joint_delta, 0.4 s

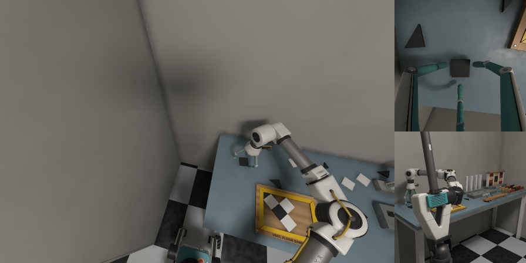R joints 121 40 -103 77 -78 90 58, 677 -192 34, 0 0 -100, -92 38 0, 74, tips 0 -43 199, 37 21 200, -38 22 200. Torso joints 162. Base. Camera 280 9 861, 54 13 -83, 23 -97 -1

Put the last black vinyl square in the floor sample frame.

R491498495502494494508500t500500500i499499500m500500500 B500500500
